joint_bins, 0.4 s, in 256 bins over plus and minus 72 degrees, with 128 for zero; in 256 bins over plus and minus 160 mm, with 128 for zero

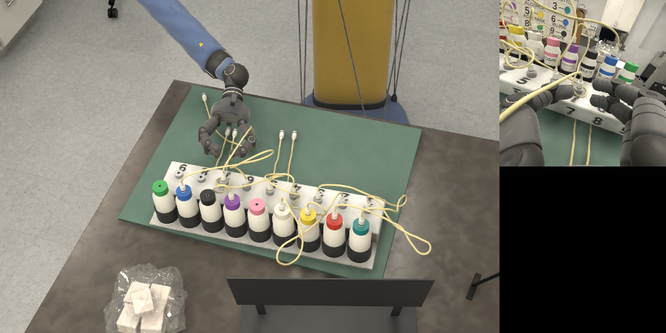R joints 63 60 -100 111 38 -47 145, 905 -352 118, 98 -2 -19, 1 -98 19, 26, tips 0 -25 158, 15 24 160, -15 23 160. Torso joints 784. Base. Camera 2120 -38 1548, -63 -13 -77, -10 99 -8

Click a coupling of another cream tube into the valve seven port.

141 137 122 141 101 121 85 44 128 128 128 128 128 128 128 128 128 129 128 128 128
